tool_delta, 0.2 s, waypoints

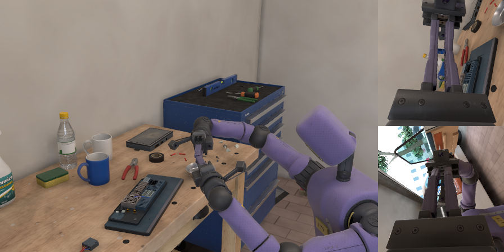R 31 476 1102, -11 24 -97, 19 96 22, 10. L 37 481 1076, -27 -16 95, 18 96 22, 10. Camera 1518, 0 32 95, 100 -1 0

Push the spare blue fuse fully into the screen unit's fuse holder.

R500500500500500500490 L500500500500500501520
